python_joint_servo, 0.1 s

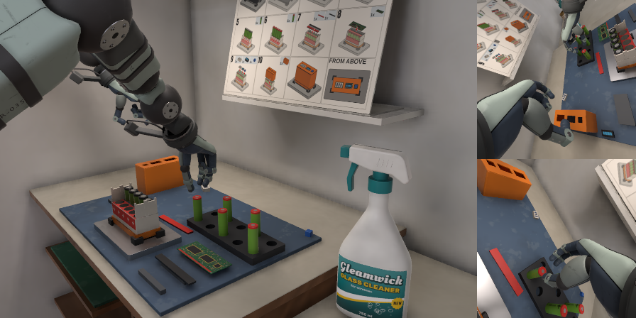R joints 127 6 53 90 41 -2 -21, 569 14 101, -1 1 -100, 94 34 0, 24, tips 12 21 105, 20 58 105, 6 57 105, -8 34 55. L joints 152 39 19 94 17 -38 -69, 545 263 185, 0 0 -100, -70 71 0, 31, tips 12 -9 91, 13 -70 92, 5 -37 62, -8 -34 55. Torso joints 711. Base. Camera 192 -672 378, 55 79 -28, 81 -58 -2
right.servo_j([2.213, 0.101, 0.917, 1.576, 0.709, -0.042, -0.363])
right.gripper.move(0.024)
right.move_thumb(0.012, 0.021, 0.105)
right.move_index(0.020, 0.058, 0.105)
right.move_middle(0.006, 0.057, 0.105)
right.move_ring(-0.008, 0.034, 0.055)
left.servo_j([2.653, 0.687, 0.338, 1.638, 0.303, -0.655, -1.199])
left.gripper.move(0.031)
left.move_thumb(0.012, -0.009, 0.091)
left.move_index(0.013, -0.070, 0.092)
left.move_middle(0.005, -0.037, 0.062)
left.move_ring(-0.008, -0.034, 0.055)
torso.move(0.711)
base.move(0.000, 0.000, 0.000)

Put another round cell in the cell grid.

right.servo_j([2.213, 0.100, 0.913, 1.575, 0.706, -0.038, -0.369])
left.servo_j([2.652, 0.686, 0.338, 1.637, 0.303, -0.656, -1.199])
left.move_index(0.012, -0.070, 0.092)
